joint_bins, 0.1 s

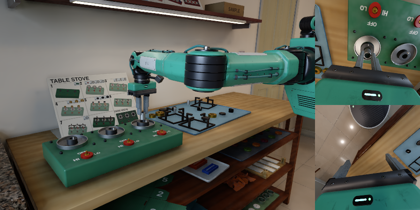R joints 116 53 -80 135 -57 100 -78, 341 -197 295, 0 0 -100, 28 96 0, 110. L joints 87 106 -85 101 91 -92 13, 344 695 126, -1 0 -100, -32 95 0, 22. Torso joints 573. Base. Camera -522 961 381, 91 -35 -24, -36 -93 0

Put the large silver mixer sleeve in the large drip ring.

128 128 128 128 128 128 128 255 127 128 127 129 128 130 129 0 128 128 128 128
